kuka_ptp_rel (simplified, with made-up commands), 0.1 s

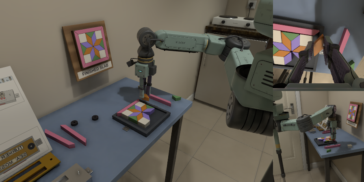R joints 55 99 -79 116 -78 96 37, 654 27 71, 1 -1 -100, 43 -90 1, 24. Torso joints 549. Base. Camera 71 487 486, 71 -51 -48, -58 -82 2

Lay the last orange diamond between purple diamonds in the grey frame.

PTP_REL {A1 0.19, A2 -0.38, A3 0.82, A4 3.29, A5 0.52, A6 0.16, A7 -3.73}
GRIP(16.1)
